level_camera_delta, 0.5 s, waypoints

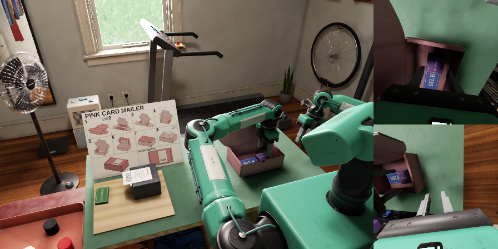R 502 720 976, -25 97 -8, 92 26 30, 28. L 340 762 971, 1 100 0, 31 -1 -95, 58. Base. Camera 844, -1 54 84, 100 2 0

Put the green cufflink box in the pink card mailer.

R499500500 L397460440500499500506 B500500500
